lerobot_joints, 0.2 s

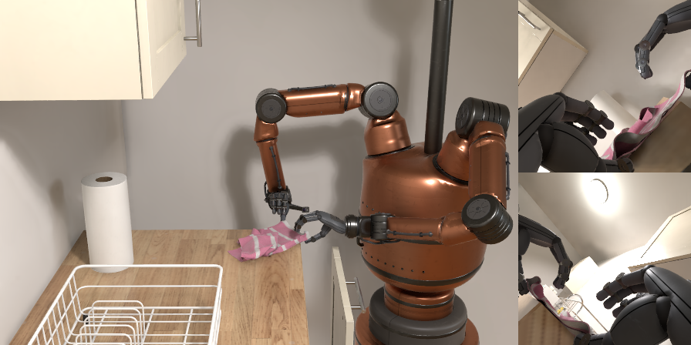R joints 40 72 -14 106 -89 -102 -11, 401 -216 937, 66 63 -40, 30 27 92, 41, tips 13 13 105, 18 66 105, 4 66 105, -11 65 102. L joints 46 105 39 116 -58 -49 -69, 428 -110 931, 59 -56 -58, -41 41 -82, 35, tips 12 -16 105, 18 -63 105, 3 -64 105, -11 -64 102. Torso joints 237. Camera 1667 1024 1694, -65 -69 -33, -72 69 -1
{"right_j1.pos": 40.3, "right_j2.pos": 72.0, "right_j3.pos": -13.8, "right_j4.pos": 106.0, "right_j5.pos": -89.2, "right_j6.pos": -102.2, "right_j7.pos": -11.4, "right_grip.pos": 51, "right_thumb_x.pos": 12.7, "right_thumb_y.pos": 12.5, "right_thumb_z.pos": 104.6, "right_index_x.pos": 17.7, "right_index_y.pos": 66.2, "right_index_z.pos": 105.2, "right_middle_x.pos": 3.6, "right_middle_y.pos": 66.3, "right_middle_z.pos": 105.1, "right_ring_x.pos": -10.7, "right_ring_y.pos": 64.6, "right_ring_z.pos": 102.1, "left_j1.pos": 46.3, "left_j2.pos": 104.6, "left_j3.pos": 38.7, "left_j4.pos": 115.6, "left_j5.pos": -58.3, "left_j6.pos": -48.9, "left_j7.pos": -69.0, "left_grip.pos": 44, "left_thumb_x.pos": 12.5, "left_thumb_y.pos": -15.7, "left_thumb_z.pos": 104.5, "left_index_x.pos": 17.9, "left_index_y.pos": -63.5, "left_index_z.pos": 105.2, "left_middle_x.pos": 3.2, "left_middle_y.pos": -63.6, "left_middle_z.pos": 105.2, "left_ring_x.pos": -10.7, "left_ring_y.pos": -63.7, "left_ring_z.pos": 101.9, "t1.pos": 236.6}

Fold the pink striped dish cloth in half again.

{"right_j1.pos": 41.3, "right_j2.pos": 70.5, "right_j3.pos": -11.8, "right_j4.pos": 107.2, "right_j5.pos": -90.2, "right_j6.pos": -100.3, "right_j7.pos": -11.3, "right_grip.pos": 41, "right_thumb_x.pos": 12.7, "right_thumb_y.pos": 17.5, "right_thumb_z.pos": 104.1, "right_index_x.pos": 17.7, "right_index_y.pos": 63.1, "right_index_z.pos": 105.2, "right_middle_x.pos": 3.3, "right_middle_y.pos": 63.5, "right_middle_z.pos": 105.1, "right_ring_x.pos": -10.7, "right_ring_y.pos": 62.0, "right_ring_z.pos": 102.0, "left_j1.pos": 45.8, "left_j2.pos": 103.7, "left_j3.pos": 39.6, "left_j4.pos": 116.8, "left_j5.pos": -56.4, "left_j6.pos": -49.1, "left_j7.pos": -70.2, "left_grip.pos": 42, "left_thumb_x.pos": 12.5, "left_thumb_y.pos": -16.5, "left_thumb_z.pos": 104.5, "left_index_x.pos": 17.9, "left_index_y.pos": -63.8, "left_index_z.pos": 105.7, "left_middle_x.pos": 3.2, "left_middle_y.pos": -63.6, "left_middle_z.pos": 105.2, "left_ring_x.pos": -10.7, "left_ring_y.pos": -61.7, "left_ring_z.pos": 101.9, "t1.pos": 236.3}
